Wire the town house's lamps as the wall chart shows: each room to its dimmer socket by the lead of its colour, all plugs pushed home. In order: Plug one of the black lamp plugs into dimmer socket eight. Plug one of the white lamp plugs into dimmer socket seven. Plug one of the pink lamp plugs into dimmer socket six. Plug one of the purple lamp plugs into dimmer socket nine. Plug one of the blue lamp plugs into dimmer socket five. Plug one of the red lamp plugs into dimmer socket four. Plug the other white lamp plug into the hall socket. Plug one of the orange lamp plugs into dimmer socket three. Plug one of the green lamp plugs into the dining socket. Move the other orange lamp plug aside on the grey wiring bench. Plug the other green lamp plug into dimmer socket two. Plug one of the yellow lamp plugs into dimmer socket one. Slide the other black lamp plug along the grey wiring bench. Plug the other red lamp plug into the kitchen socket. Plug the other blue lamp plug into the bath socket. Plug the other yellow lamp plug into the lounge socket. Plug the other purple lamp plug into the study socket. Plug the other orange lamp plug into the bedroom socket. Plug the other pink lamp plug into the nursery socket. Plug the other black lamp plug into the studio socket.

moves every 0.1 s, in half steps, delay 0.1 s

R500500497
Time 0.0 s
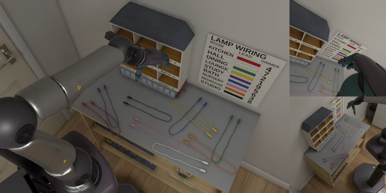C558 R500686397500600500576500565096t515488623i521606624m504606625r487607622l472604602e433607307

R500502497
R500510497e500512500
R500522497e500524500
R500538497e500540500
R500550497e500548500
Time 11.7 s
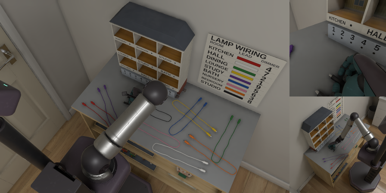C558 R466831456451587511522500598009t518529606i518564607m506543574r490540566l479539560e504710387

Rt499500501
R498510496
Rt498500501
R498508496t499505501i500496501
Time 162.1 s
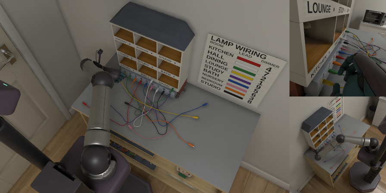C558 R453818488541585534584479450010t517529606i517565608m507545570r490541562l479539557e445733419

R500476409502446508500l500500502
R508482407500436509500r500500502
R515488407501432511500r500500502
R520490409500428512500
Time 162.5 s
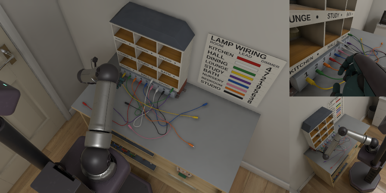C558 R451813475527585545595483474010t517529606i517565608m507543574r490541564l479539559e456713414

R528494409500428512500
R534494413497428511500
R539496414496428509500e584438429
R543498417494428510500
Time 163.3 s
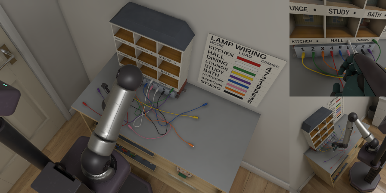C558 R461811447477587544584495554010t517529606i517565608m507543574r490541566l479539559e483690390

R538536461496434505500
R531550485497444504500
R521544500499462503500
R512528505
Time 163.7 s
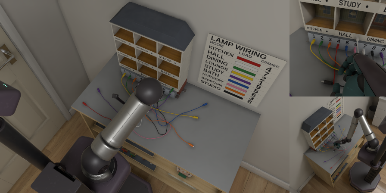C558 R466816439459587529558500581010t517529606i517565608m507543574r490541566l479539559e500693376

hold
hold
hold
hold
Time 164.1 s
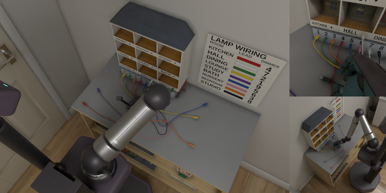C558 R467820439456586525551501586010t517529606i517565608m507543574r490541566l479539559e506698374

hold
hold
R500500500
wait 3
R481508515495498491500
R465520531490496482500
R455536539489496481500
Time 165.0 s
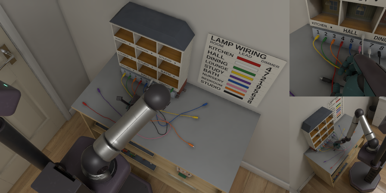C558 R466821441458588524551500586010t517529606i517565608m507543574r490541566l479539559e501697380

R465548531491498484500
R483550514494498489500
R496544502
R503530496501500497500
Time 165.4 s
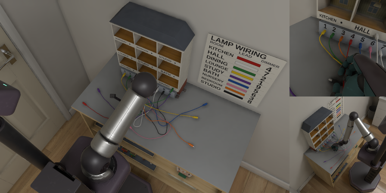C558 R461829446465592519549501587010t517529606i517565608m507543574r490541566l479539559e493701391

hold
hold
hold
Rt500505500i500495500
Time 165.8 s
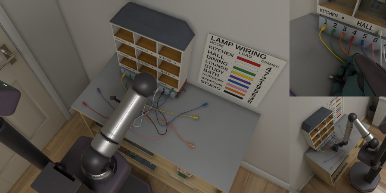C558 R461831446466592519549500587010t517529606i518565608m507543574r490541566l479539559e494703392

R501500497
Ri501495500
R501498497i501495500
Ri501495500
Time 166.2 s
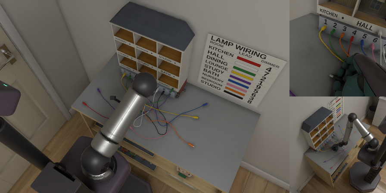C558 R462831446466592519549500587003t518534606i518560608m507543574r490541566l479539559e494703392

Rt500498501i499500500
Rt501506497i501493496m500500499r500500499l500500499
R501494497t502514493i503486492m500500497r500500497l500500497
R501488497t502519488i504482488l501500497
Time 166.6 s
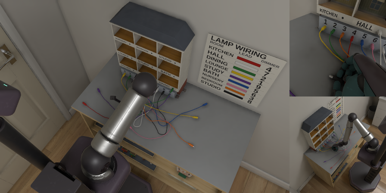C558 R462831445466592519549500587000t518535605i519556607m507543572r490541564l478539558e494703392

Rt502515492i503486492m500500497r500500497
R499492498t501510495i502490495m500500497r500500497l501501498
Rt501508497i502492496m500500497l501500498
Rm500500497r500500497l500500498
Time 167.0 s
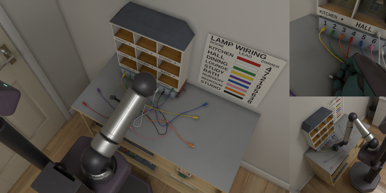C558 R462830445466592519549500587000t518535606i519556608m507544568r490541561l479540555e493702391

Rt501508496m500500497l500500498
Rm500500497r500501497l500500498
hold
R490498503m500501498l500501498
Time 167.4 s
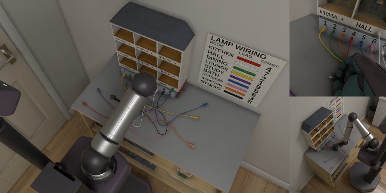C558 R462830445466592519549500587000t518535606i520556608m507544565r491541558l479540553e493702391

R475496512m500501498r499501498
R458496523500502500500
R448496531500504500500
R441498535500508500500
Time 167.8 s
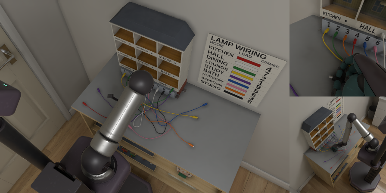C558 R456830449466592520550500587000t518535606i520556608m507545563r490542556l478541551e488702395

R438498537500510500500
R435500540500512500500
R435500540500512500500
R442504536500510500500
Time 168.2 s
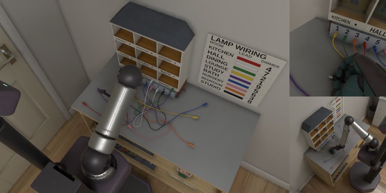C558 R446830456467592521555500583000t518535606i520556608m507545563r490542556l478541551e476702402

R452508529e455514527
R468508520
R482506510
hold
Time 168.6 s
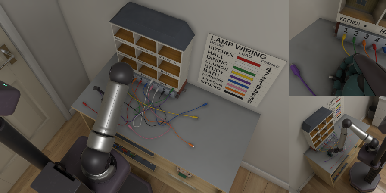C558 R439831460468592522557500582000t518535606i520556608m507545563r490542556l478541551e471704405

hold
hold
Rt501506497i500493497r500501500l500501500
Rt501502499i500498499
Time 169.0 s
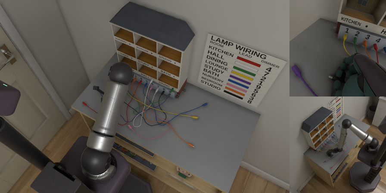C558 R439831460468592522557500582000t518535606i520556608m507545563r490542556l478541551e470704406

Rt500499500i500501500r500499500l500499500
Rt500497500i500503500r500499500l500499500
Rt500495500i500505500
Rt500493502i499508500m500499505r500500503l500500503
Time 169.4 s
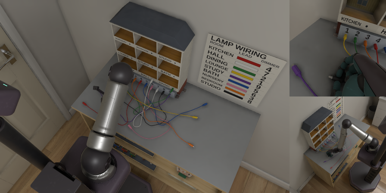C558 R439831460468592522557500582004t518533606i520559608m507545563r490541556l478541551e470704406

Rt500497501i499506500m500498507r500499503l501499503
Rt500499500i499503500m500499507r500499507l501499506
Ri499500500m500500506
Rr500500504l500499504
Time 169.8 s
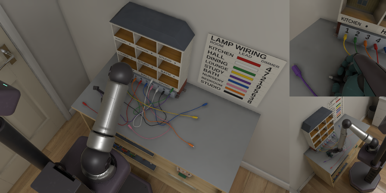C558 R439831460468592522557500582010t518529607i519565608m507543570r490540562l478540556e470704406

R499496498t499500500m499501503r500500502l500500502
R499480498r500500502
R498460496m500500501l501500501
R488442491501504502500
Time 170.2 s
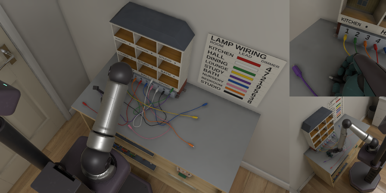C558 R439829460468592522557500582010t517529606i518565608m506544574r490540565l478539559e470702405

R471436481501508502500
R437450464505516504500
R405468448506524506500
R381484433508530510500
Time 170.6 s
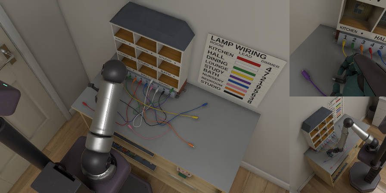C558 R432821457468591525562500579010t517529606i518565608m506543574r490540566l479539559e465695402

R375488427509532509500
R374494425509532509500
R381500429508532507500
R400518443506528506500
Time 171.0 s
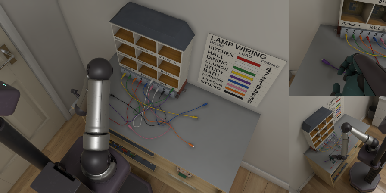C558 R412819446469588536575500566010t517529606i518565608m506543574r490540566l479539559e450696406

R428532460504524503500
R458530478
hold
hold
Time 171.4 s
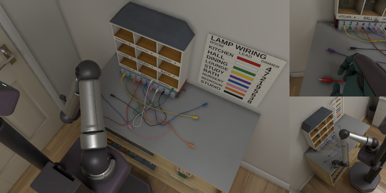C558 R400824440472587541583500556010t517529606i518565608m506543574r490540566l479539559e436705411

hold
hold
R493514520
R487530539e497536515
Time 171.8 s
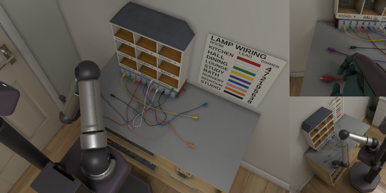C558 R399824441472587541583500556010t517529606i518565608m506543574r490540566l479539559e436706411

R486542542
R492544527
R497530511
hold
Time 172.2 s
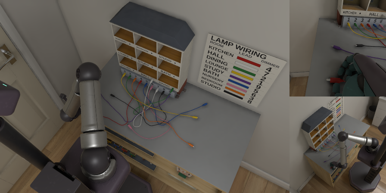C558 R398831446472587541583500556010t517529606i518565608m506543574r490540566l479539559e435713414

hold
Ri499500500
Rt500500501
hold
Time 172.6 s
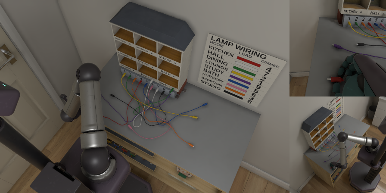C558 R398831447472587541583500556009t517529606i518565608m506543574r490540566l479539559e435713414

Rt500505500i500495500
hold
R499500498i501495500
Ri501495500
R499498498i501495500
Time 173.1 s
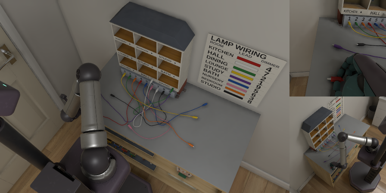C558 R398831447472587541583500556003t518534606i518560608m506543574r490540566l479539559e435713414

Rt500500499i500497498
R501490497t501509495i502490494m500500497r500500498l500500498
R501476497t502517491i503484490r500500497
R501462497t501512494i502489494m500500497r500500497l501500497
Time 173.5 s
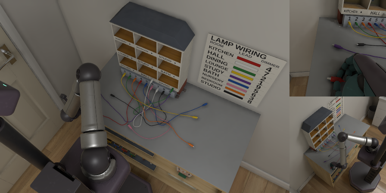C558 R397831447472587541583500556001t518534606i519556607m506543573r490540565l479539559e435713414

R501456497t501508496i501493496m500500497r500500497
R501464497i501493496m500500497r500500497l501501497
R501478497m500500497r500500497
Rm500500497r500500497l500500498
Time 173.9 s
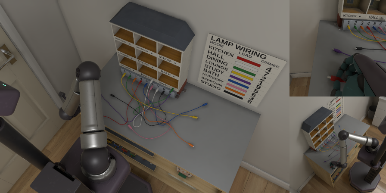C558 R397825447472587541583500556000t518535606i519556607m507543569r490540561l479540555e436707411

Rm500500497r500501497l500500498
hold
Rt500508496m500500497r500501498l500501498
hold
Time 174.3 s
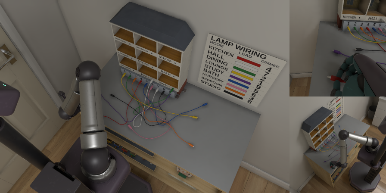C558 R397824447472587541583500556000t518535606i519556607m507543565r490541558l479540553e436707411

hold
R524482503500512500500m500501499r499501499l500501499
R548464508500522500500
R577448515500536500500
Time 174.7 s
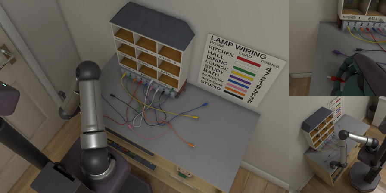C558 R398824447473587542584500555000t518535606i519556607m507544563r490541557l479541551e437706411

R594442517500544500500
R611444523500554500500
R622448526500560500500
R629458536500566500500
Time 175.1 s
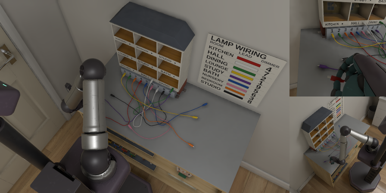C558 R415814451485587548595500530001t518535606i519556607m507544563r490542556l478542551e446697406

R632468544500566500500t500509496i501492496m500501500r500501500
R630480558500566500500t500508496
R629492568500562500500e550528511
R627502576500560500500
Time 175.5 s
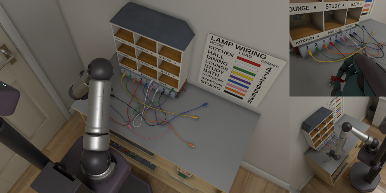C558 R438809459503587550600500492001t518535606i519556607m507545563r490543556l478542551e455697406

R621508582502556499500
R607512582502550499500
R590514580502542499500
R569514571500534500500
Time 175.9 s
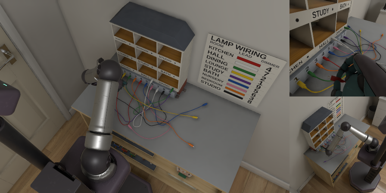C558 R456810471517587547593500464001t518535606i519556607m507545563r490543556l478542551e459704409

R552512561500526500500t501509495
R530506538t501511494i502490494
R515502519t501509495i502491495r500501499
R505498504502502499500t500507496i501492496
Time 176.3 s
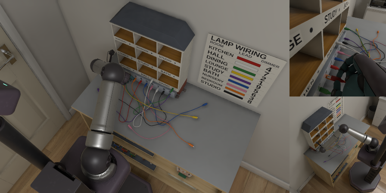C558 R466813482525587543586500449001t518535606i519556607m507545563r490543556l478542551e460713413

hold
hold
hold
R507498508500504500500
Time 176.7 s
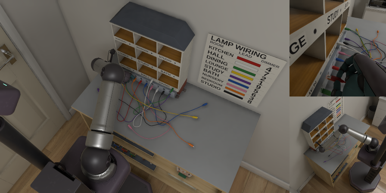C558 R467813483526587543585500448001t518535606i519556607m507545563r490543556l478542551e460714413

R511498517500508500500
R513500520500510500500
R511500517
R509498513
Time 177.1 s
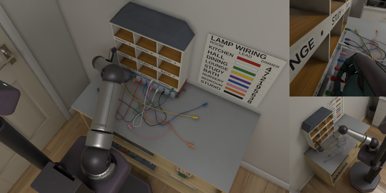C558 R468813486528587542583500445001t518535606i519556607m507545563r490543556l478542551e460716414

R508498510
R506498506
hold
hold
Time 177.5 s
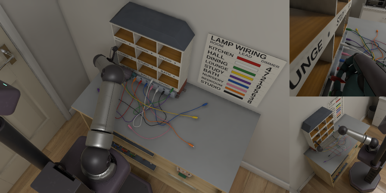C558 R469813487528587541583500444001t518535606i519556607m507545563r490543556l478542551e459718415

Rt500509495i502490494
Rt501511494i503488492
Rt501513493i503487491
R502496499t502516491i504484489
R503494501t502518490i504483488
R504492503
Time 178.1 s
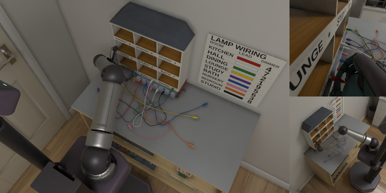C558 R469813488528587541583500444000t518535606i519556607m507545563r490543556l478542551e459718415

R506492506
R508494510
R509494511
R509494513
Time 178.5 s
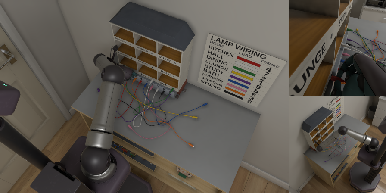C558 R470813488528587541583500444000t517536606i519556608m507545563r490543556l478542551e459719415

R510494515
R509496513
hold
hold
